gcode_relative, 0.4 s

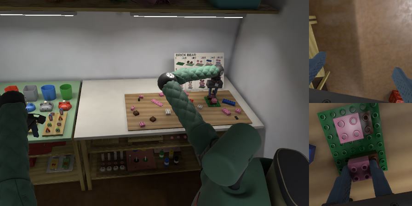R 63 -1068 53, 0 0 -100, 96 28 0, 30. L 865 -51 326, 0 0 -100, 0 100 0, 110. Base. Camera 268 564 1071, 12 -81 -58, -98 -18 6

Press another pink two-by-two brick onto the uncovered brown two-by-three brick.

T1 G91 G1 X0.0 Y-0.4 Z4.4 A-0.3 B0.0 C0.0 S45.3
T2 G91 G1 X0.1 Y-0.5 Z-0.1
